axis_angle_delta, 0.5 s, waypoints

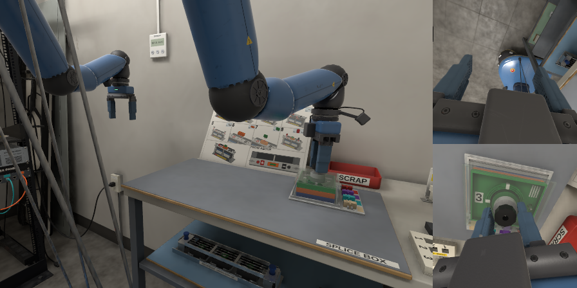R 455 -446 92, 0 0 -100, 97 24 0, 37. L 569 307 178, 0 0 -100, 0 -100 0, 94. Base. Camera -188 -376 261, 93 32 -20, 33 -94 3

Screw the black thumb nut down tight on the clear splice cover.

right position: 0.1 0.0 0.1; rotation: -0.22 -0.11 -0.97 1.0; gripper: 1.9
left position: 0.0 0.0 0.0
base: 0.0 0.0 0.0
